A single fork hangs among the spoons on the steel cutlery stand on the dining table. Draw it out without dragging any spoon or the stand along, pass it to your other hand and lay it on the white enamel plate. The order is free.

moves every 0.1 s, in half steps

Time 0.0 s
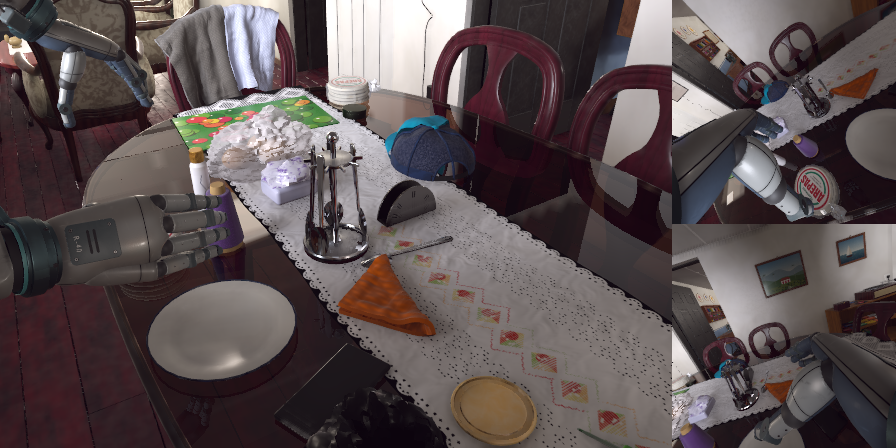C531 R451570376510549587598480500093t515490622i521603619m504605623r487605619l472601598e421572250 L412565447499600499421499439093t515510622i521397619m504395623r487394619l472398598e338572471

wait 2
Ri501500500r500493502l500498501
Ri502500500m501500500r500464501l501481507
Rm502500500r501441485l504457503
Ri502500500m502500500r503438464l509439482
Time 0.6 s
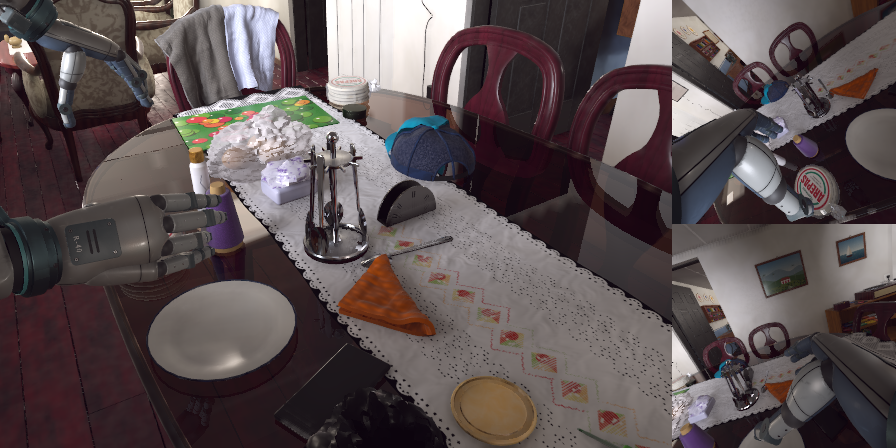C531 R451570376510549587598480500093t515490622i523603619m505605623r487572621l473583605e421572250 L412565447499600499421499439093t515510622i521397619m504395623r487394619l472398598e338572471

Rr505459461l509450468
Rr503483471
Rr501497489l503492483
Rr500499495l502498494
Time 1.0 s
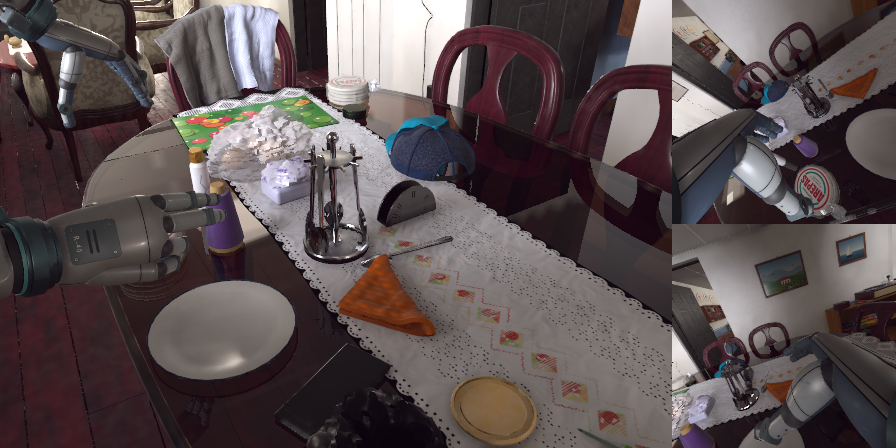C531 R451570376510549587598480500093t515490622i524603619m506605623r491532581l481533574e421572250 L412565447499600500421499439093t515510622i521397619m504395623r487394619l472398598e338572471

Rr500499497 Lm500501500
Rr500499497l501500498 Li498500500m500515501r500508502l500502501
Li496500500m500539494r500536501l501519507
Li495500499m501558477r501558485l504543503
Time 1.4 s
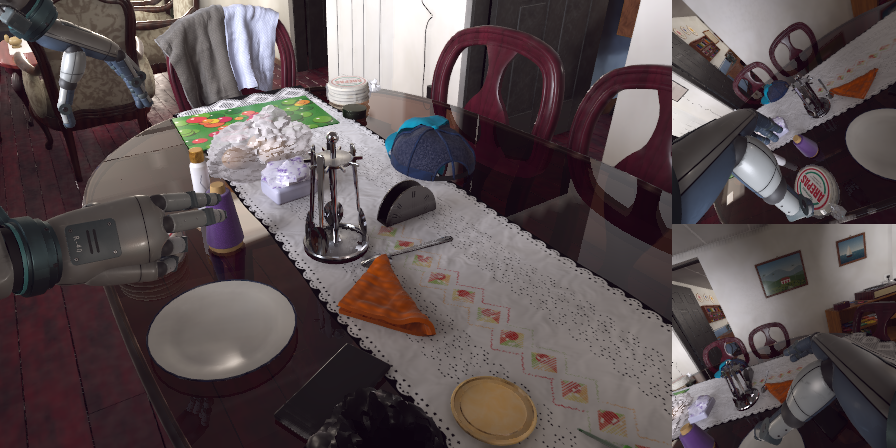C531 R451570376510549587598480500093t515490622i524603619m506605623r491532579l482533571e421572250 L412565447499600500421499439092t515510622i519397619m504410624r487405622l472403601e338572471

Lm502553465r503562465l509561482
Lm502532470r504541461l509550468
Lr503518471l507528470
Lm501503493r501503488l503508483
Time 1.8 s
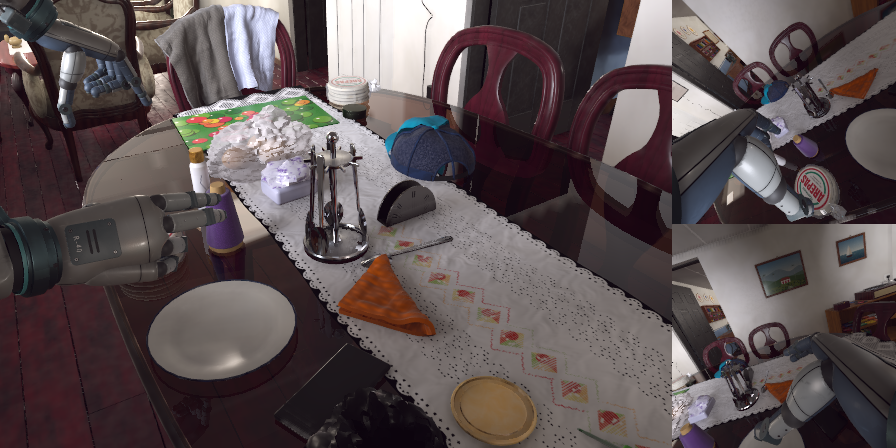C531 R451570376510549587598480500093t515490622i524603619m506605623r491532579l482533570e421572250 L412565447499600500421499439065t515510622i516397619m506463590r491467585l480465578e338572471

Lt500499500i500501500r500501495l502502494
L504500502t500488500i499511503r500501497l501501497
L511502505498502498500r500501497
L521504510496502496500t500489500
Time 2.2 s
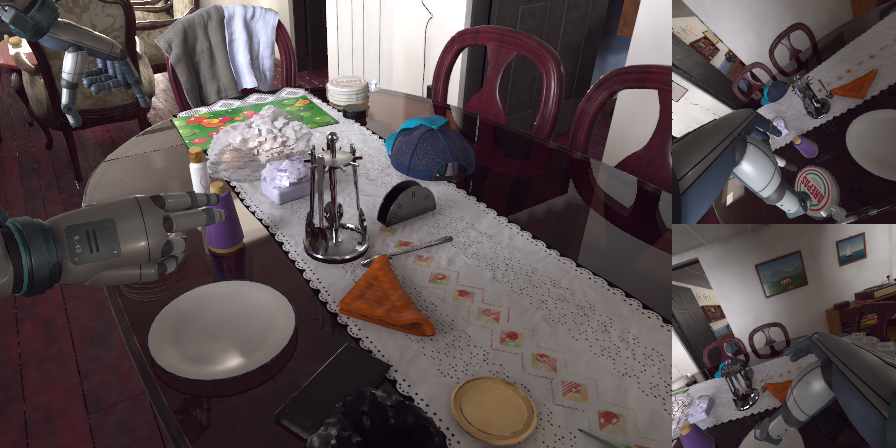C531 R450570376510549587598480500093t515490622i524603619m506605623r491532579l482533570e421572250 L413565448500600499420499439052t515501622i515404621m506463587r491468579l481468571e338572471

L530506517494502497500t500488500i500509502
L539506522493504495500t500489500i500510502
L547508523491504493500t500490500i500511501
L551508525489504493500t500493500i500512501
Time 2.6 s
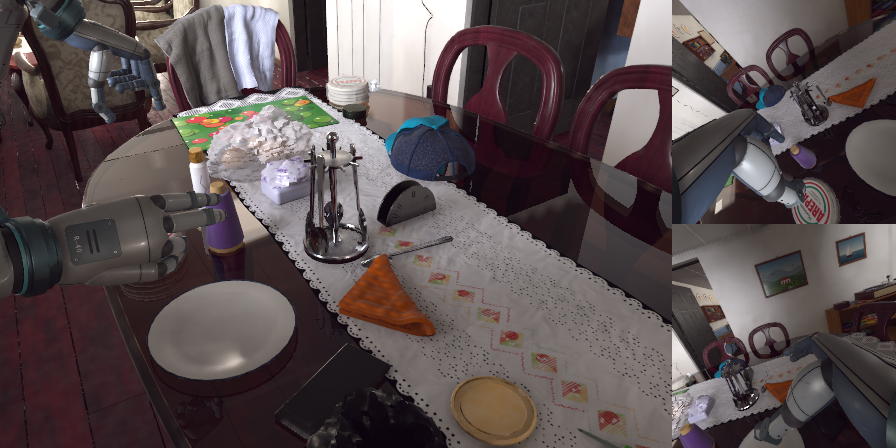C531 R451570376510549587598480500093t515490622i524603619m506605623r491532579l482533570e421572250 L421566452503600493419499441034t515489622i515416623m506464587r491468578l481468571e341574472

L553508527489506493500t500495500i500512500
L553508529491506493500t500496500i500511500
L555510528491504491500t500495500i500506500
L555510526489504491500t500494500i500507500
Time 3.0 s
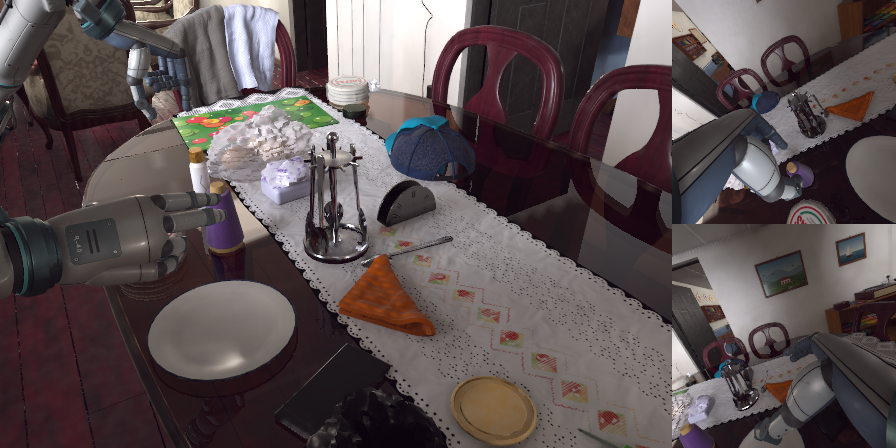C531 R451570376510549587598480500093t515490622i524603619m506605623r491532579l482533570e421572250 L433568457507599486417498445022t515483622i515429623m506464587r491468578l481468571e345575473

L555510526489504491500t500492500i500506500
L553510529489506491500t500492499i500507499
L553510529491506491500t500489500e524510503
L553510529491504493500t500496499i501506499l501500499
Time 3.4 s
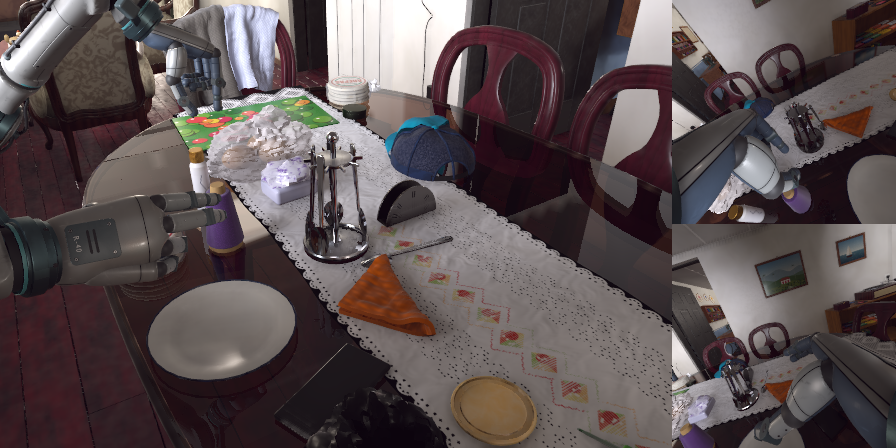C531 R450570376510549587598480500093t515490622i524603619m506605623r491532579l482533570e421572250 L445570463512597478415499448009t515474622i515436622m506464587r491468578l481468571e349576473

L555510526489504493500t501488496i502515497m500502496r500501496l501500497
L555508526489504491500t500497500i500499500m499500500r500500499l501499500
L553510527489504491500t499500501i499495501m500500501
L553510527489506491500t499502502i499492502m500499502
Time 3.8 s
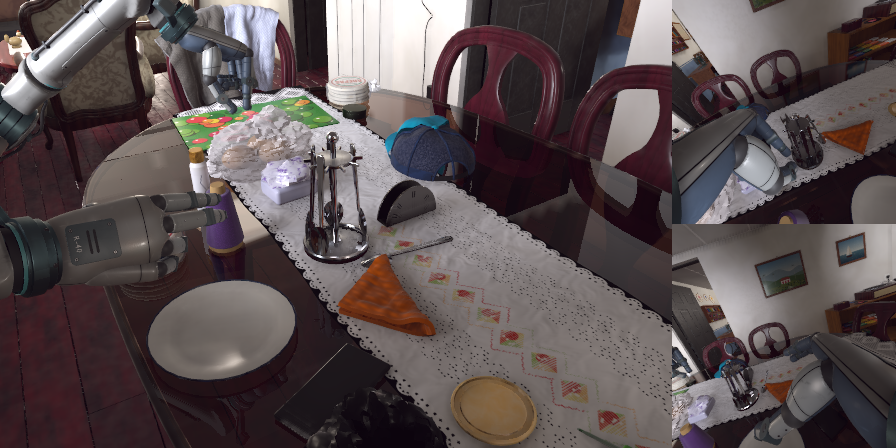C531 R451570376510549587598480500093t515490622i524603619m506605623r491532579l482533570e421572250 L457572469516594469413499451001t515467621i516440622m506464586r491468577l482468569e356575473

L555510528489506491500
L555510526491504493500l500500501
L553510527491504493500
L553512525489504493500
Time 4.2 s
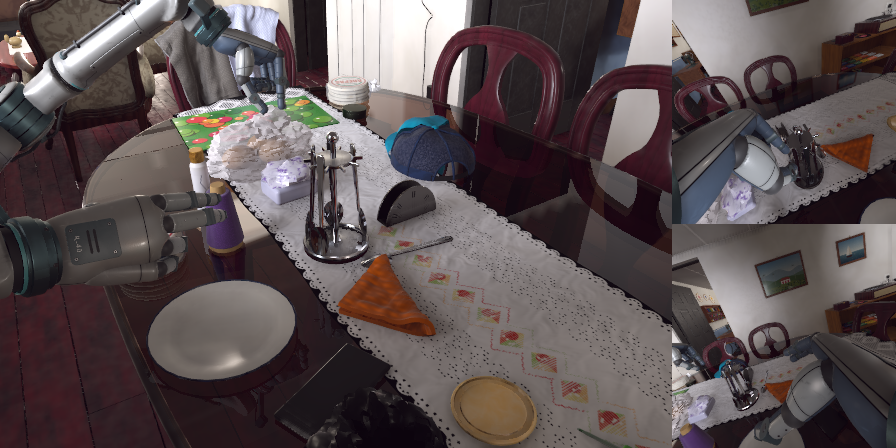C531 R451570376510549587598480500093t515490622i524603619m506605623r491532579l482533570e421572250 L469574474519590462411500455003t515468622i516437622m506464587r491468578l481468570e364575471

L553514523489504493500e543508489
L546520513493502493500e536512494
L532528503495502494500
L518526496
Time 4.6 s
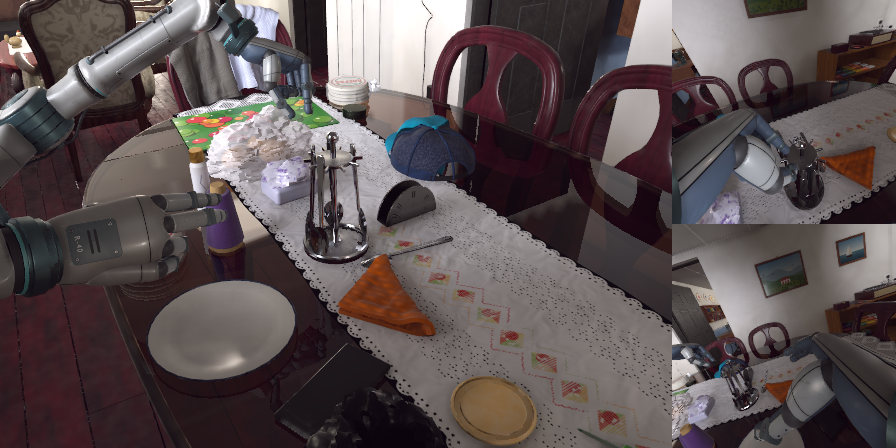C531 R451570376510549587598480500093t515490622i524603619m506605623r491532579l482533570e421572250 L478577477522587456410501457003t515468622i516437622m506464587r491468578l481468570e371577469

L509518493
L503512494
hold
L500500500
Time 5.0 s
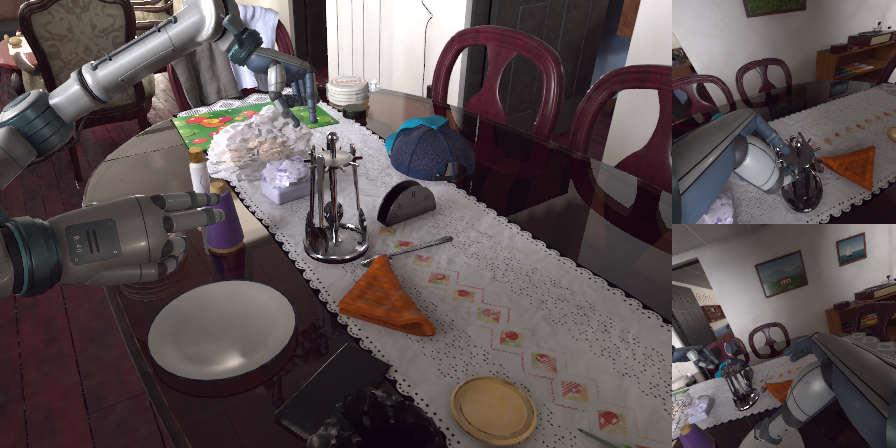C531 R451570376510549587598480500093t515490622i524603619m506605623r491532579l482533570e421572250 L480581476522587456410501457003t515468622i516437622m506464587r491468578l481468570e371578470

hold
hold
hold
L501512494
L503526486500498500500
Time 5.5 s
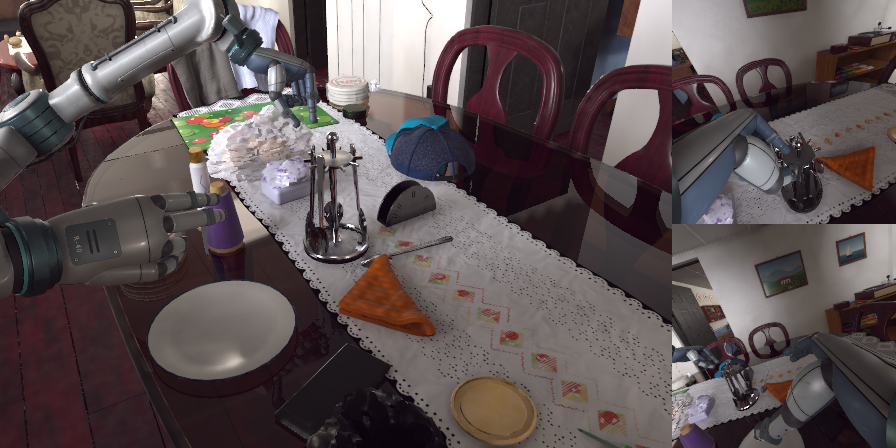C531 R451570376510549587598480500093t515490622i524603619m506605623r491532579l482533570e421572250 L480582476523587456410502457003t515468622i516437622m506464587r491468578l481468570e371578470

L506538479
L508540477
L510538481
L508530485
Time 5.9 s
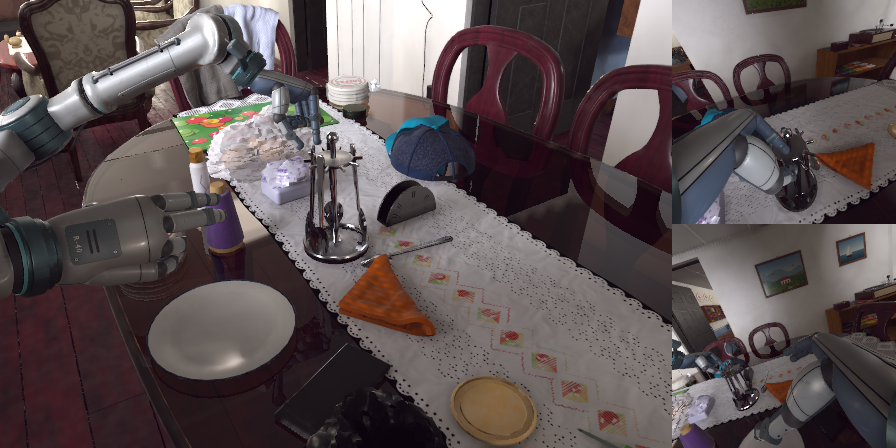C531 R451570376510549587598480500093t515490622i524603619m506605623r491532579l482533570e421572250 L481590471523587456410501456003t515468622i516437622m506464587r491468578l481468570e368580471

L507522489
L503516492
L502510496
hold
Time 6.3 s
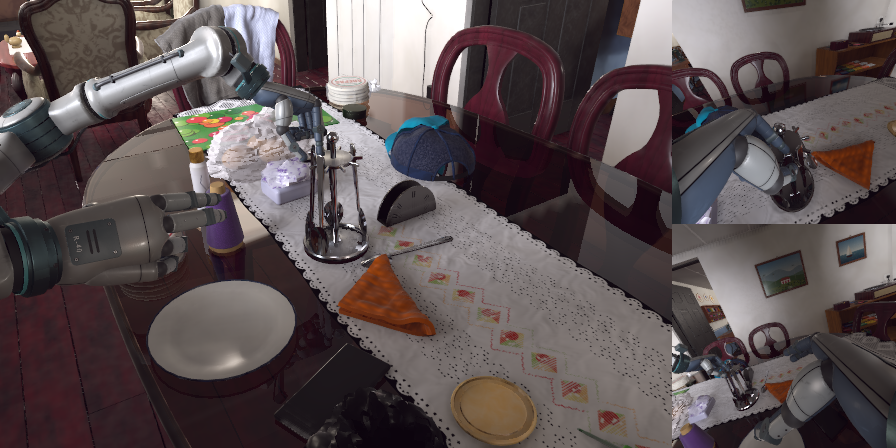C531 R451570376510549587598480500093t515490622i524603619m506605623r491532579l482533570e421572250 L482594469523587456410501456003t515468622i516437622m506464587r491468578l481468570e368581472

hold
hold
Lt500495500i500505499
hold
Lt500495500
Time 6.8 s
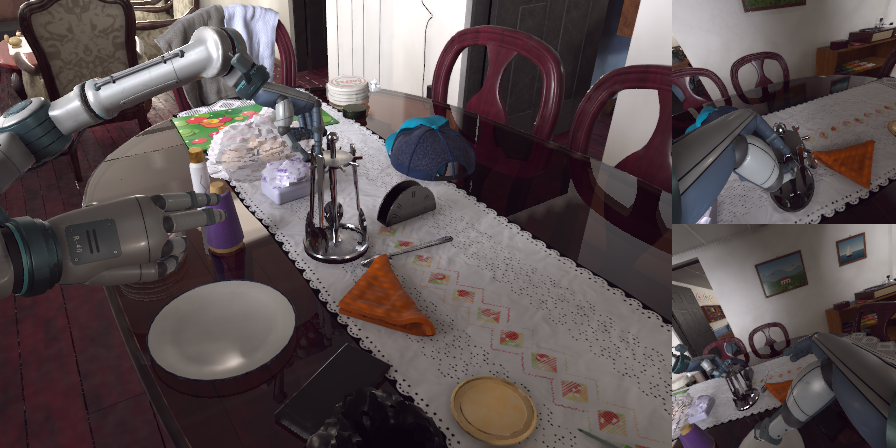C531 R451570376510549587598480500093t515490622i524603619m506605623r491532579l482533570e421572250 L482594469523587456410501456000t515464622i516441622m506464587r491468578l481468570e368581472

Lt500496500i500503499
Lt500496500
Lt500496500
Lt500495500i499494501
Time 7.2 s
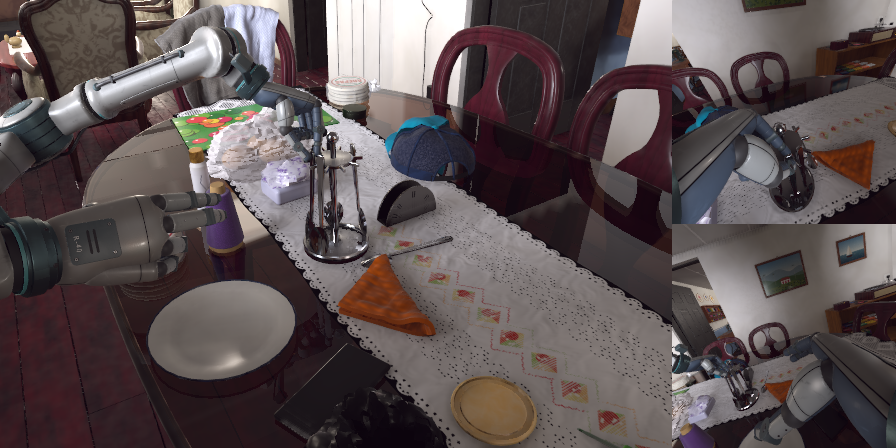C531 R451570376510549587598480500093t515490622i524603619m506605623r491532579l482533570e421572250 L482594469523587456410501456000t515461622i516442621m506463587r491468578l481468570e368581472

Lt500498499i499491502
Lt501493497i500497501m500501498r500501498l501500499
Lt501489495i501506499m500502496r500501496l502501496
Lt500496500i500501500m500501500r500501500l501500501
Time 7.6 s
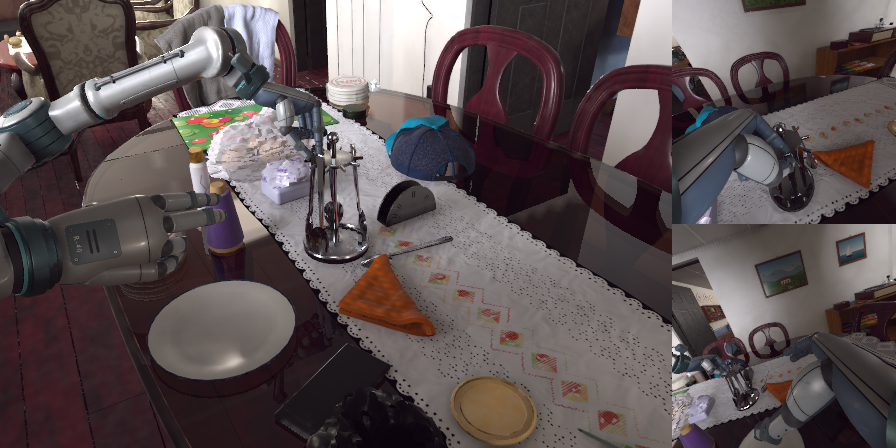C531 R451570376510549587598480500093t515490622i524603619m506605623r491532579l482533570e421572250 L482594469523587456410501456000t516458621i516438622m506463586r491469577l482468569e368581472

Lt499503501i500504499m500500501r500500501
Lt499500500l500499503
Lt500494497i501508498m500501498r500500498l501500499
Lt501488495i502510497m500502496r500501496l502501496
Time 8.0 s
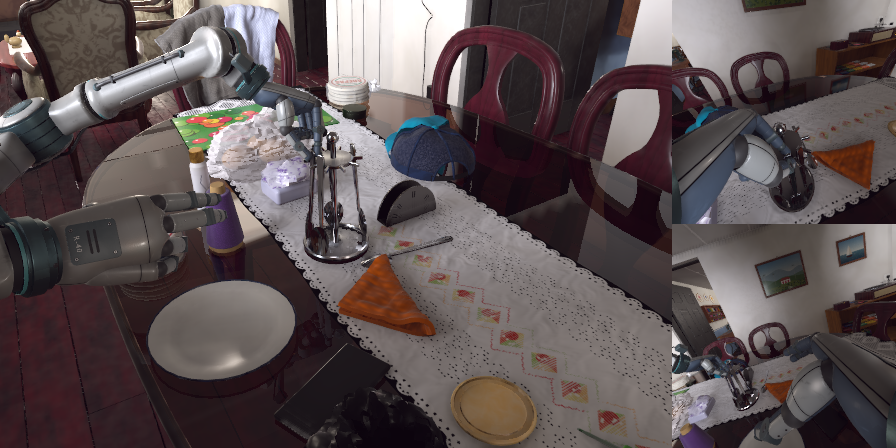C531 R451570376510549587598480500093t515490622i524603619m506605623r491532579l482533570e421572250 L482594469523587456410501456000t516459622i516442621m506463586r491469577l482468569e368581472

Li502510497
Lm500502496r500501496l502501496
Li501508498m500502496r500501496l501501496
Lm500502496r500501496l501501496
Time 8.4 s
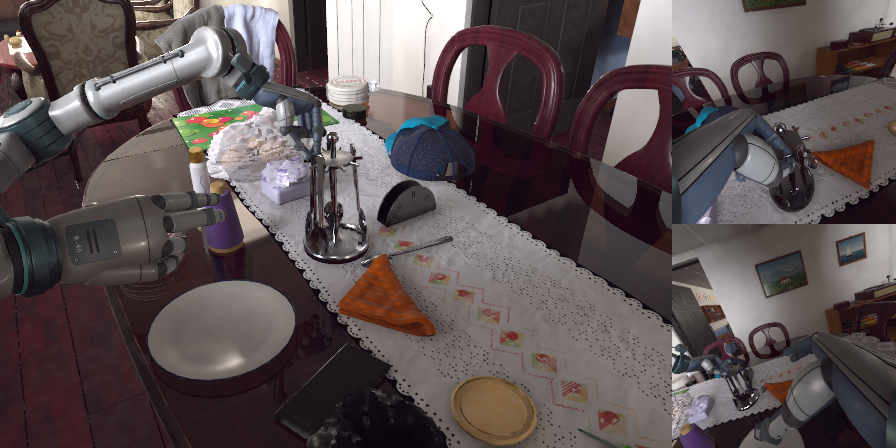C531 R451570376510549587598480500093t515490622i524603619m506605623r491532579l482533570e421572250 L482594469523587456410501456000t516459621i517443621m506465583r492470573l483470564e368581472

Lm501502496r500501496l501501496
Lt501487496i501510497m501501496r500501496l501500497
Rt500512500i500490503m500488500 L498492498
L496476496t501486495m500501496r500501496l500499498
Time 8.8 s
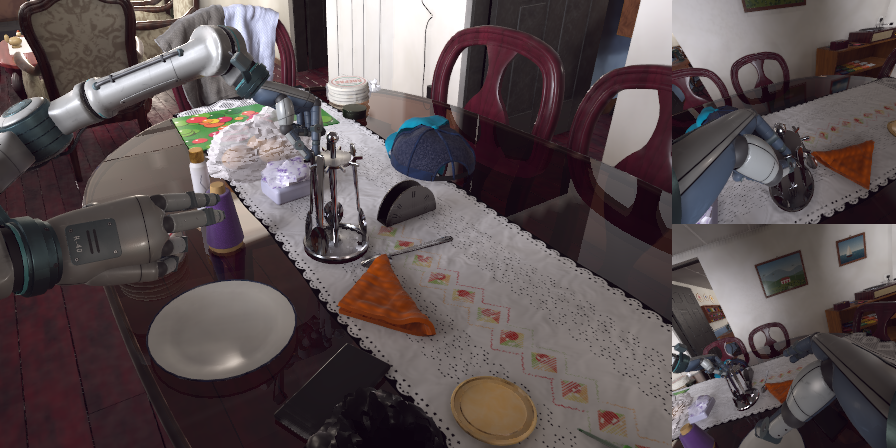C531 R451570376510549587598480500093t515492622i524602620m506603623r491532579l482533570e421572250 L482593469523587456410501456000t516459622i517444621m507465580r492471570l484470560e368581472

Rt500511500m500489500 L491460495e506494497
Rt500511500i500489502m500489500 L491450495m500501496r500501496l500499498
Rt500512500i500488501m500488500 L489450495
Ri500489501m500488500 L483450492m500501496r500500497l500499499
